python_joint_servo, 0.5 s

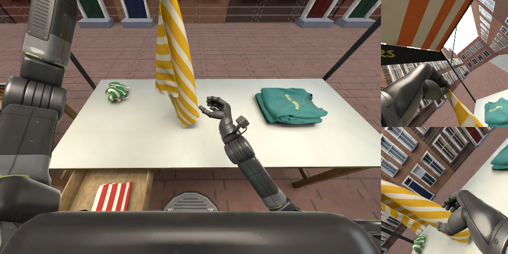R joints 3 21 -31 133 -21 -44 125, 443 -61 1083, 61 79 -6, 79 -61 0, 41, tips 15 19 124, 21 75 126, 4 75 125, -12 75 121, -28 77 109. L joints 84 30 -39 70 128 -55 -44, 561 71 1411, 22 -84 -50, -13 48 -87, 0, tips 11 -42 124, 21 -46 124, 2 -48 127, -13 -47 122, -27 -49 109. Torso joints 363. Base. Head 0 54. Camera 67 1 1445, 58 0 -81, 0 -100 0
right.servo_j([0.054, 0.373, -0.534, 2.318, -0.367, -0.775, 2.177])
right.gripper.move(0.041)
right.move_thumb(0.015, 0.019, 0.124)
right.move_index(0.021, 0.075, 0.126)
right.move_middle(0.004, 0.075, 0.125)
right.move_ring(-0.012, 0.075, 0.121)
right.move_little(-0.028, 0.077, 0.109)
left.servo_j([1.463, 0.526, -0.684, 1.220, 2.239, -0.953, -0.764])
left.gripper.move(0.000)
left.move_thumb(0.011, -0.042, 0.124)
left.move_index(0.021, -0.046, 0.124)
left.move_middle(0.002, -0.048, 0.127)
left.move_ring(-0.013, -0.047, 0.122)
left.move_little(-0.027, -0.049, 0.109)
torso.move(0.363)
base.move(0.000, 0.000, 0.000)
head.move(0.001, 0.942)

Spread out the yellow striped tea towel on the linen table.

right.servo_j([0.057, 0.358, -0.542, 2.310, -0.375, -0.771, 2.173])
right.move_ring(-0.013, 0.074, 0.122)
right.move_little(-0.027, 0.077, 0.109)
left.servo_j([1.528, 0.407, -0.644, 0.938, 2.326, -1.210, -0.911])
left.move_thumb(0.019, -0.072, 0.109)
left.move_index(0.019, -0.031, 0.117)
left.move_middle(0.005, -0.037, 0.120)
left.move_little(-0.028, -0.049, 0.109)
head.move(-0.001, 0.941)
